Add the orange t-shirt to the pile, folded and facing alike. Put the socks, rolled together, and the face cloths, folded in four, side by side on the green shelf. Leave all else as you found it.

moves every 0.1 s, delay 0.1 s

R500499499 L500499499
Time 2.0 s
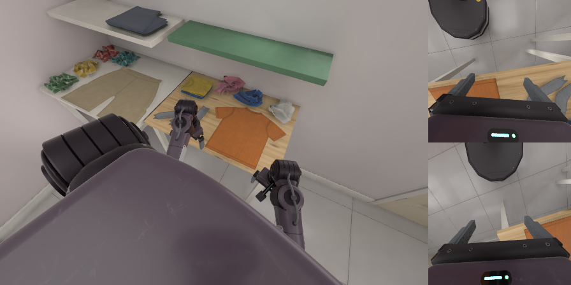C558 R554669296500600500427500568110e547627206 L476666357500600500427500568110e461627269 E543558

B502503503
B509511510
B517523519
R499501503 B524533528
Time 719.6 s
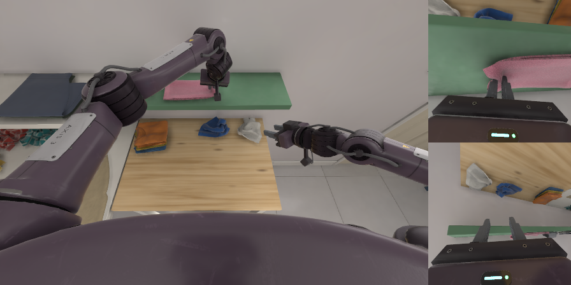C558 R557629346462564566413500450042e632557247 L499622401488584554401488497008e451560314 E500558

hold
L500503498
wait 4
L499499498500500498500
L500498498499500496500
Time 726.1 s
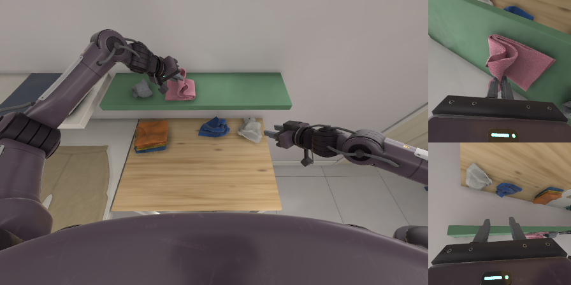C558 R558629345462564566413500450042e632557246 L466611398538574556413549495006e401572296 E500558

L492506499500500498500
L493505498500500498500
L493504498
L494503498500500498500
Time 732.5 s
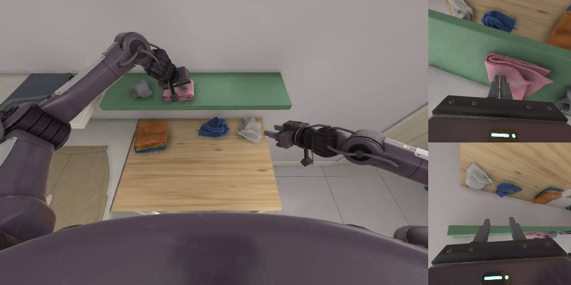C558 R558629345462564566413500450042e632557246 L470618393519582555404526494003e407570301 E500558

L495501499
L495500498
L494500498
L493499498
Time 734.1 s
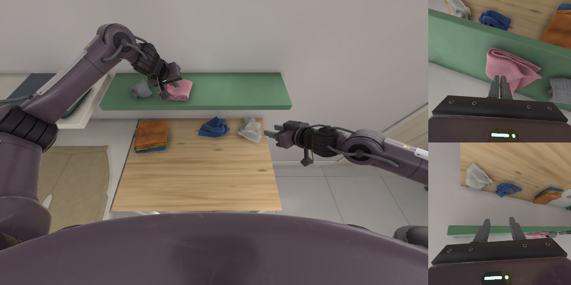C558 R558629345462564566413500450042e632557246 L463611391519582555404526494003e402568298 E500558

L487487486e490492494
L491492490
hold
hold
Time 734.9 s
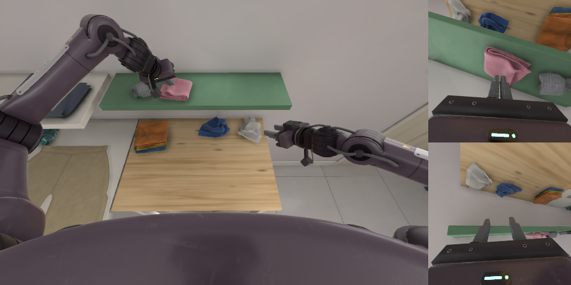C558 R558630345462565566413500451042e632557246 L459606386519582554404526494003e397566295 E500558

R489498501499502499500 L487490472
R489498501499502499500 L486490470500500500537e481489483
R488499502499502499500 L487492471e482487483
R488500503499502499500 L488493473501501500500e483490481
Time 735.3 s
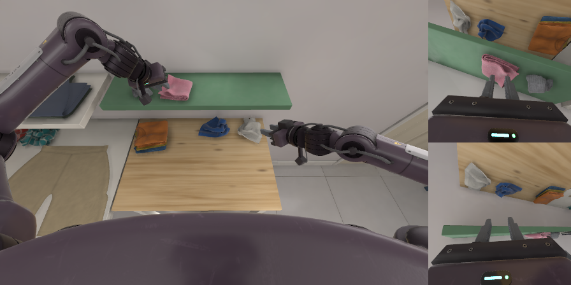C558 R554629346465566567412500453036e632560250 L454602375518582555404526494028e390564289 E500558

R487500504499502499500 L488497475503506499500e480495473
R486499504499503499500 L488498477507510498500e476499462
R484499503498503499500 L488499477509513498500e476498456
R483499503498503499500 L487500477510514498500
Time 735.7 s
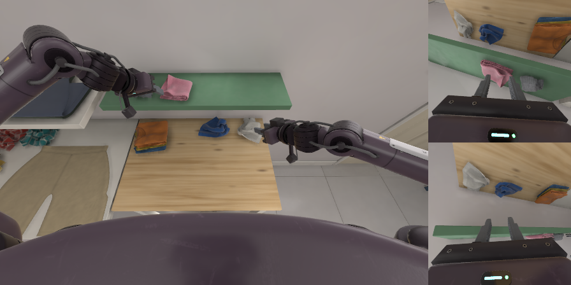C558 R547630348468568567410501456036e630565255 L449601364525577558404527506040e380561275 E500558

R483499503499503499500 L487500477510514498500
R484499503499503499500 L488499478510514498500
R484499504498503499500 L489499479510515498500
R484499505498503499500 L490500479511515498500
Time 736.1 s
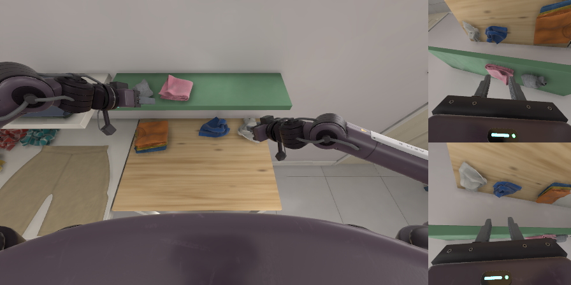C558 R540630351472570566408501460036e627570264 L443602355541567562409527531040e372557254 E500558

R484500505498503499500 L490499481511515497500
R484500504498503499500 L490500482511515497500
R484499504499503499500 L491500483511515498500
R484499503499503499500 L492500485510514498500
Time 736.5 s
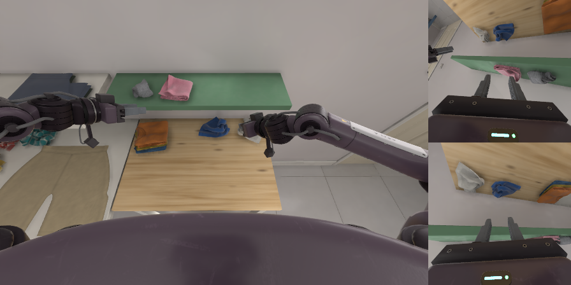C558 R533630353476572565406501465036e621575274 L439602347557555561420523555040e371548237 E500558

R484500503498503499500 L493500487510514498500
R485500504498503499500 L494501488510514498500e501502496
R486499504499503499500e481505521 L495501490509513498500
R487499503499503499500 L496500491509512498500
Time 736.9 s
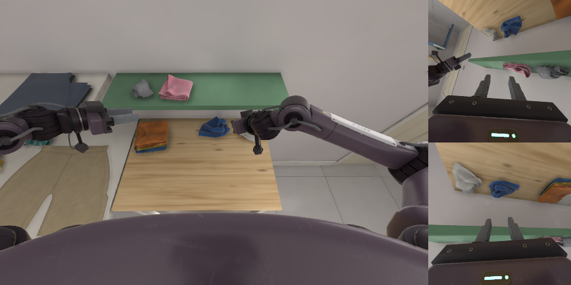C558 R526629356480574565405502469036e613579282 L435602342571544555434515574040e371544231 E500558

R488499503499503499500 L497501492508512498500
R488500502498502499500 L499501494508511498500
R490499502498502499500 L500501496507510499500
R491498502499502499500 L500500497506509499500
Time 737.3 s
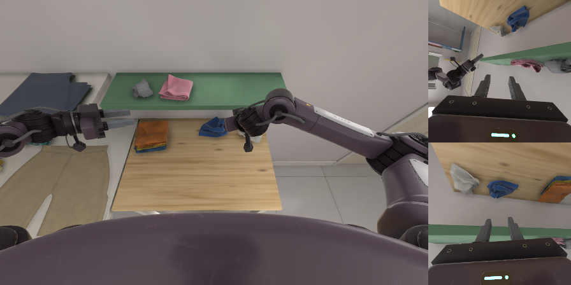C558 R520629357484576564404503472036e606581290 L434603339581536546448507585040e371545232 E500558

R492499501 L501500498506507499500
R494499501500501500500 L501500498505506499500
R497499499499501500500 L502500498503504499500
L502499498501501500500
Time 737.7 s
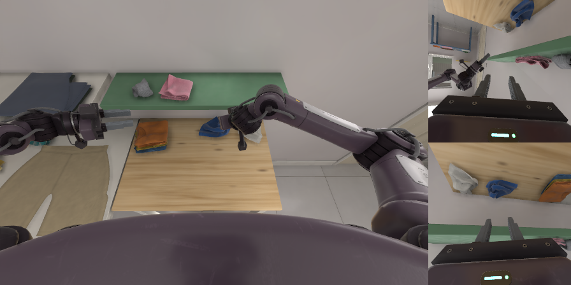C558 R517629358486576563403503475036e601582293 L434603339586531540458500591040e371547235 E500558

hold
hold
hold
hold
R502500499 L501499500
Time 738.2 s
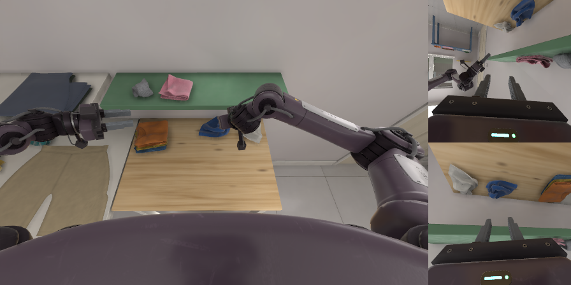C558 R516629358486577563403503475036e599582294 L434603339586531540458500591040e371547236 E500558

R502500499 L502499500
R502500499
hold
hold
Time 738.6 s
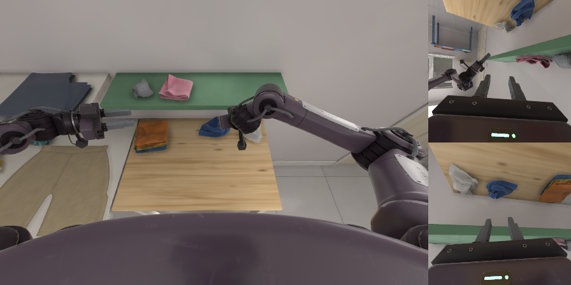C558 R517629358486577563403503475036e600582294 L434603339586531540458500591040e371548236 E500558

hold
R501500499 L501501498
R501505499e499504501 L501505499e500508503
R501511499e499511501 L501510499e500514503
R501516499e499517501 L501515499e500519503
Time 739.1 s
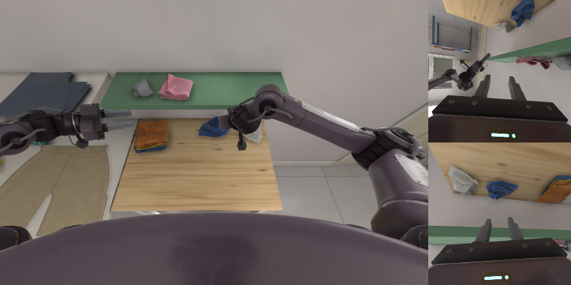C558 R517630358486577563403503475036e600581294 L434603339586531540458500591040e371547236 E500558

R501520499e500520500 L501521499e500522503
R501524499e500522499 L502524499e500524504
R502523498e500522499 L502522498e500523504
R501520498e500521500 L501520498e500522503
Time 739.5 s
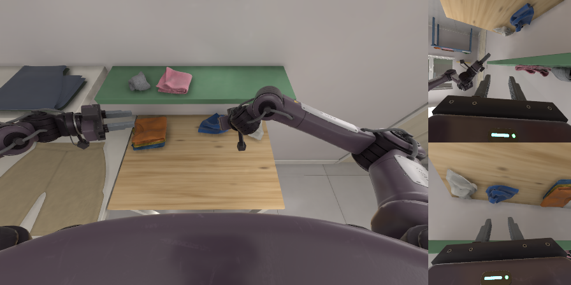C558 R517631358486577563403503475036e600581293 L434605339586531540458500591040e371547236 E500558

R501518499e499520501 L501519498e500522503
R501519499e499520501 L501519499e500522503
R501520499e499520501 L501519499e500523503
R501520499e499520501 L501519499e500523502
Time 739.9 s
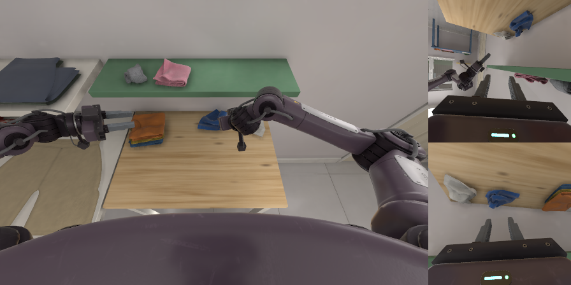C558 R517631358486577563403503475036e600581293 L434605339586531540458500591040e371547237 E500558

R501520499e499521501 L502520498e500522502
R501519498e499521501 L502520498e500522502
R501520498e499521500 L501520499e500523503
R501519499e499520500 L501518499e500522503
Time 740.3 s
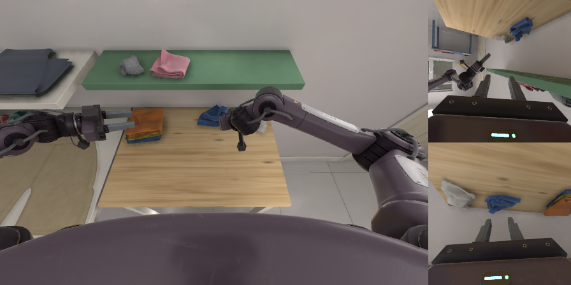C558 R517631358486577563403503475036e600581293 L434605339586531540458500591040e371547237 E500558

R501517499e499519501 L501516499e500521502
R501517499e499519501 L501517499e500521502
R501518499e499519501 L501519498e500521502
R501517499e499519501 L501518498e500521502
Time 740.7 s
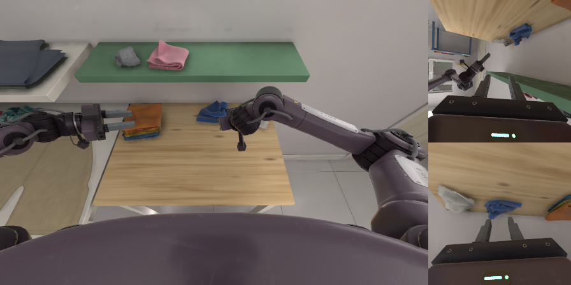C558 R517631358486577563403503475036e600581293 L434605339586531540458500591040e371547237 E500558

R501513499e498518502 L501513499e500519501
R501507499e498512503 L501506499e500513501
R501502499
hold
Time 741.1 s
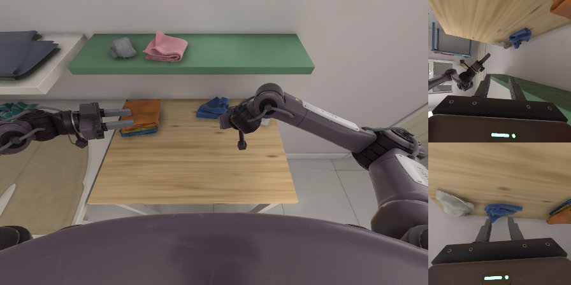C558 R517629358486577563403503475036e600581294 L434602339586531540458500591040e371547236 E500558

hold
hold
hold
R495503503 L501500499
R490505507
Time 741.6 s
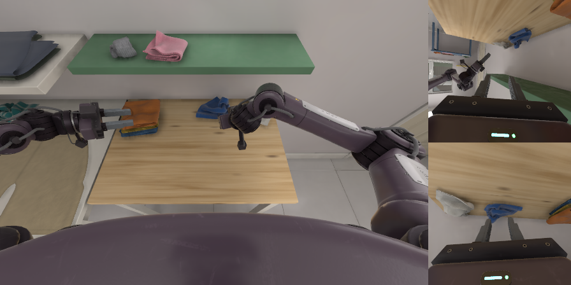C558 R517629358486577563403503475036e600582294 L434603339586531540458500591040e371547236 E500558

R486507510 L501500499
R484509512
R481510514
R481511515
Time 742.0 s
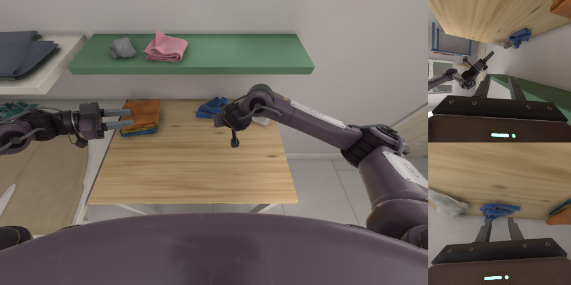C558 R511633363486577563403503475036e594583297 L434603339586531540458500591040e371548236 E500558

R480512517
R480514518
R480514520e476497511
R481515520
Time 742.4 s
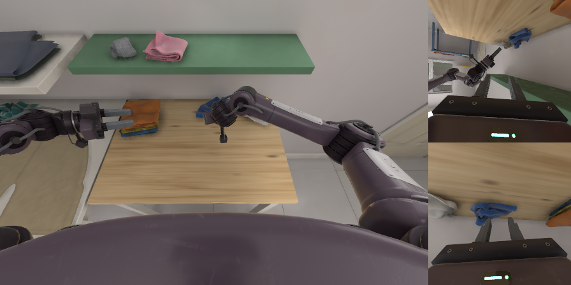C558 R501638371486577563403503475036e585585301 L434603339586531540458500591040e371548236 E500558

R481515521
R482516521
R484516521
R485516520
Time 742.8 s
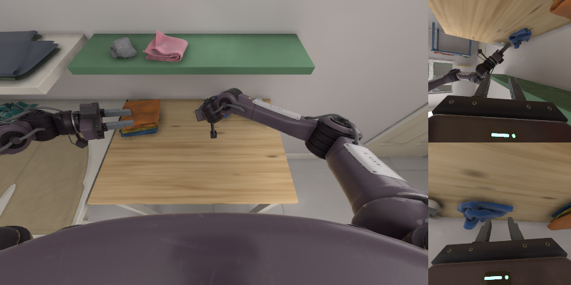C558 R493646381487577563403503475036e574584305 L434603339586531540458500591040e371548236 E500558

R486515520
R488515519
R490514517
R492512516
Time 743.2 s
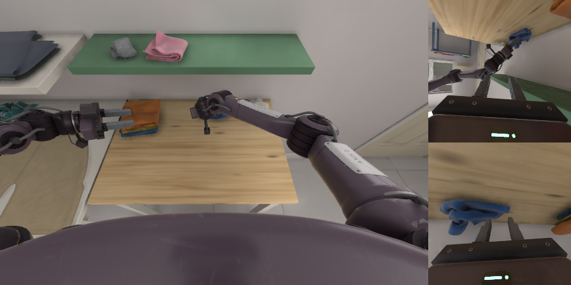C558 R486653391486577563403503475036e562585306 L434603339586531540458500591040e371547236 E500558

R494511513
R495509510
R498504505
hold
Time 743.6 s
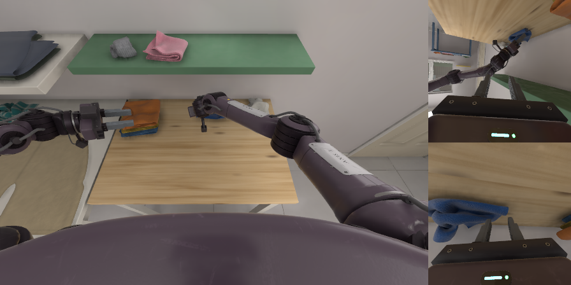C558 R483658397486577563403503475036e551585306 L434603339586531540458500591040e371547236 E500558

hold
R501499499
hold
R500501498
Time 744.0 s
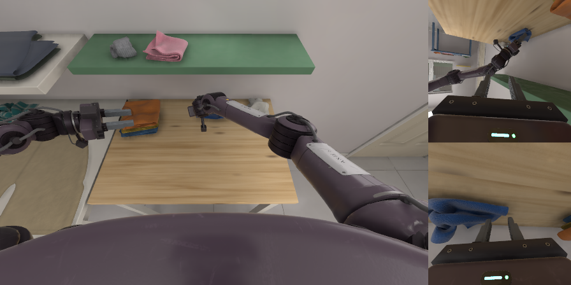C558 R483659398486577563403503475036e550585306 L434603339586531540458500591040e371547236 E500558

R501503499
R501506499
R500508499
R499508499
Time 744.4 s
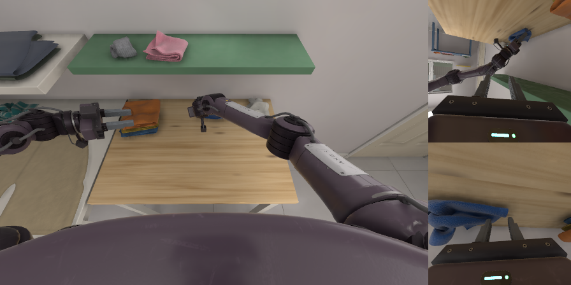C558 R482661398486577563403503475036e549585305 L434603339586531540458500591040e371547236 E500558

R500506499
R501504499
hold
R501499498
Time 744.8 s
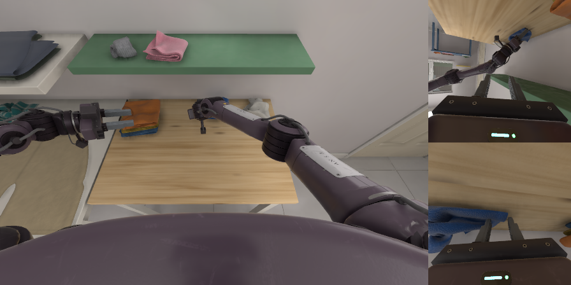C558 R482664398486577563403503475036e546586305 L434603339586531540458500591040e371547236 E500558

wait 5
R501498498
hold
hold
hold
hold
R502501499
R502503498
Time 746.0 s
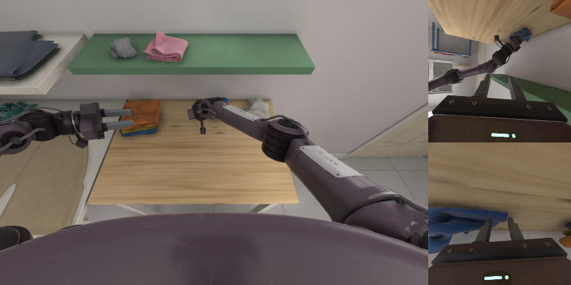C558 R482664398486577563403503475036e546586305 L434603339586531540458500591040e371547236 E500558

R501503498
R501502498
R501502498
hold
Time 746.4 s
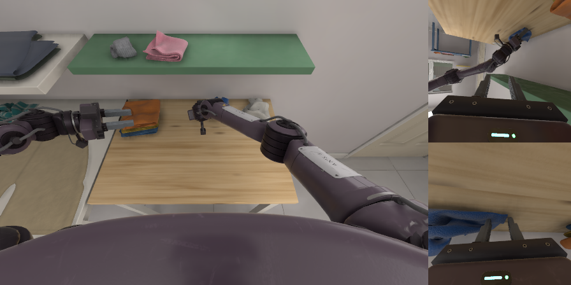C558 R482665398486576563403503475036e546587304 L434603339586531540458500591040e371547236 E500558

hold
R501501498500501500493
hold
R501501498500500500500
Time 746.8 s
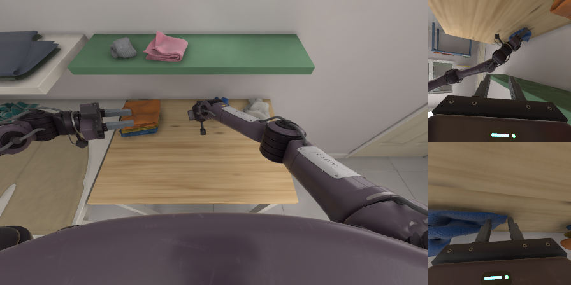C558 R482666399487576563403504475036e545587304 L434603339586531540458500591040e371548236 E500558

R501501498500499500504
hold
R501502498
R501502498499500501494
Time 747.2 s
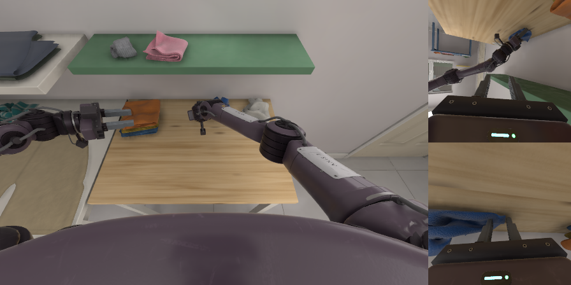C558 R482666399487576564403504475030e545587304 L434603339586531540458500591040e371548236 E500558

hold
R501501498500500500493
hold
R501502497
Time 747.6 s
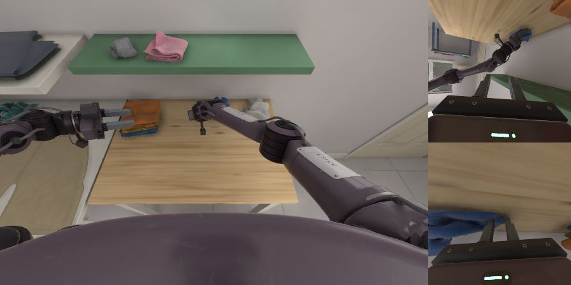C558 R482666399487576564403504475024e545587304 L434603339586531540458500591040e371548236 E500558

hold
R501501497499500501493
hold
R500502498499500500494
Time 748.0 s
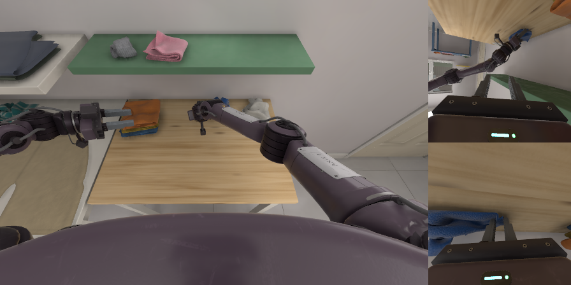C558 R482665399487576564403504475017e545587304 L434603339586531540458500591040e371548236 E500558

hold
R501502497499500500493
hold
R501502498500499500495
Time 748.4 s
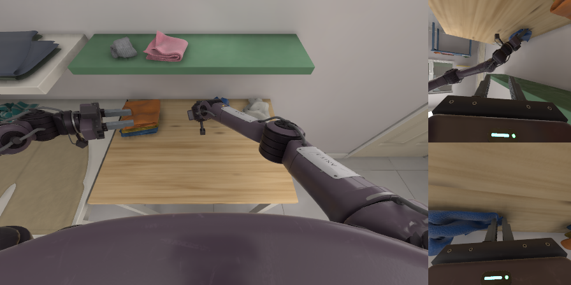C558 R482665399487576564403504476010e545587304 L434603339586531540458500591040e371548236 E500558

R501502498500499500495
R502502498
hold
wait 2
R502492496
